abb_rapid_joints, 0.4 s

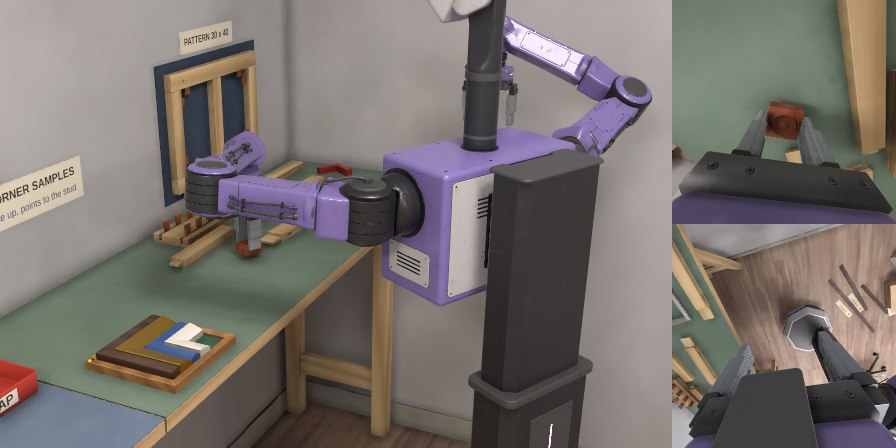R joints 160 76 53 114 56 150 -139, 370 -356 281, 0 0 -100, -90 -43 0, 94. L joints 95 42 82 88 -54 -102 -14, 558 201 41, 0 0 -100, 100 -2 0, 45. Torso joints 728. Base. Camera -996 1087 761, 75 -55 -36, -59 -81 0
T_ROB_R: MoveAbsJ [160.4,76.3,53.5,113.9,55.6,150.1,-138.9], vmax, fine, tool0;
T_ROB_R: g_MoveTo 94.0;
T_ROB_L: MoveAbsJ [94.5,42.2,81.8,88.2,-54.5,-102.5,-13.6], vmax, fine, tool0;
T_ROB_L: g_MoveTo 44.8;
Set_torso [728.3];
Set_base [0.0,0.0,0.0];

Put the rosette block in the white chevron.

T_ROB_R: MoveAbsJ [160.5,76.1,53.5,113.7,55.6,150.3,-139.1], vmax, fine, tool0;
T_ROB_L: MoveAbsJ [101.9,58.9,80.9,105.8,-48.9,-108.6,-3.6], vmax, fine, tool0;
T_ROB_L: g_MoveTo 33.8;
Set_torso [726.7];
